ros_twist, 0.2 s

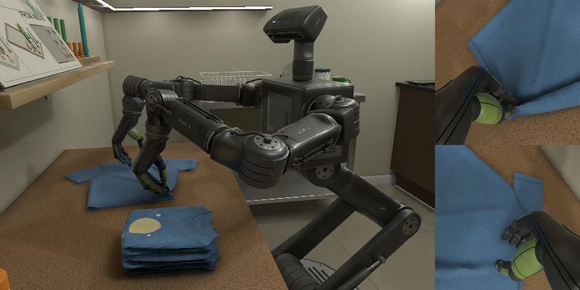R 544 -109 841, -38 1 -93, 92 -2 -38, 36, tips 14 21 124, 23 72 127, 4 72 126, -13 70 123, -30 72 110. L 497 115 827, -41 1 -91, -91 2 41, 0, tips 12 -40 124, 21 -48 125, 2 -49 125, -12 -47 122, -28 -49 109. Base. Camera 599 948 1187, -28 -91 -29, -95 30 -2

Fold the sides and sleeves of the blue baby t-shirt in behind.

right_twist: {linear: {x: -0.081, y: 0.007, z: 0.029}, angular: {x: -0.02, y: -0.20, z: 0.00}}
right_gripper: {position: 0.051}
right_thumb: {thumb_x: 0.000, thumb_y: 0.000, thumb_z: 0.000}
right_index: {index_x: -0.007, index_y: 0.009, index_z: -0.003}
right_middle: {middle_x: 0.002, middle_y: 0.005, middle_z: 0.001}
right_ring: {ring_x: 0.001, ring_y: 0.013, ring_z: -0.003}
right_little: {little_x: 0.006, little_y: 0.006, little_z: -0.001}
left_twist: {linear: {x: 0.000, y: 0.000, z: 0.000}, angular: {x: 0.00, y: 0.00, z: 0.00}}
left_gripper: {position: 0.001}
left_thumb: {thumb_x: 0.000, thumb_y: 0.000, thumb_z: 0.000}
left_index: {index_x: 0.000, index_y: 0.000, index_z: 0.000}
left_middle: {middle_x: 0.000, middle_y: 0.000, middle_z: 0.000}
left_ring: {ring_x: 0.000, ring_y: 0.000, ring_z: 0.000}
left_little: {little_x: 0.000, little_y: 0.000, little_z: 0.000}
cmd_vel: {linear: {x: 0.000, y: 0.000}, angular: {z: 0.00}}
